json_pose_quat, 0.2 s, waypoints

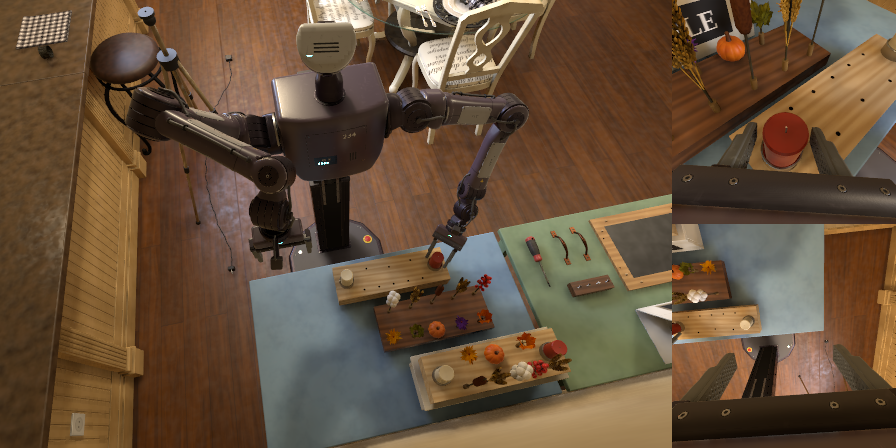R 403 -184 576, 0 0 -100, 0 -100 0, 110. L 337 319 113, 54 -54 -65, -71 -70 0, 60. Base. Camera 816 -113 1486, -45 7 -89, 19 98 -3
{"right": {"position": [0.403, -0.184, 0.576], "rotation": [0.001, 1.000, 0.000, -0.001], "gripper": 0.110}, "left": {"position": [0.337, 0.319, 0.113], "rotation": [0.162, 0.838, -0.348, 0.388], "gripper": 0.060}, "base": [0.000, 0.000, 0.000]}

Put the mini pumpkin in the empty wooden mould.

{"right": {"rotation": [0.000, 1.000, 0.000, -0.001]}, "left": {"position": [0.327, 0.328, 0.131]}}
